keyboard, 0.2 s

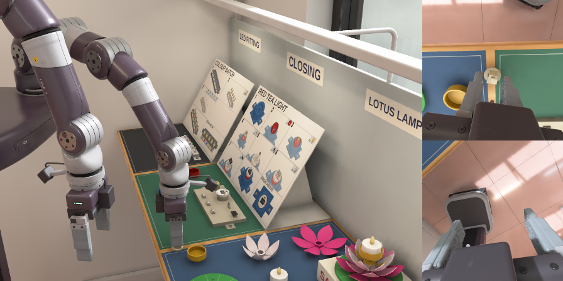R -239 540 798, 1 100 0, -12 0 -99, 94. L -94 666 989, -1 100 1, -8 -1 100, 30. Base. Camera 700, -1 39 92, 100 2 0

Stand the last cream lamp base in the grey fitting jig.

L> f10
